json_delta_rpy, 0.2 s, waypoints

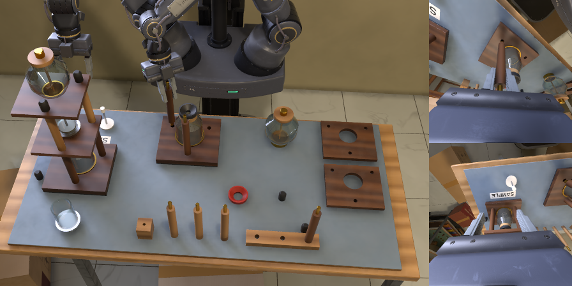R 315 -400 238, 26 0 -96, 0 100 0, 72. L 331 -126 181, 30 17 -94, -50 86 0, 21. Base. Camera 1317 86 1280, -60 -5 -80, -7 100 0

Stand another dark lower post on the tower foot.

{"right": {"position": {"x": -0.1, "y": 0.1, "z": 0.1}}, "left": {"position": {"x": -0.5, "y": 1.9, "z": -3.6}, "grip": 0.01}, "base": {"forward": -0.1, "left": -0.1, "turn_left": 0.0}}
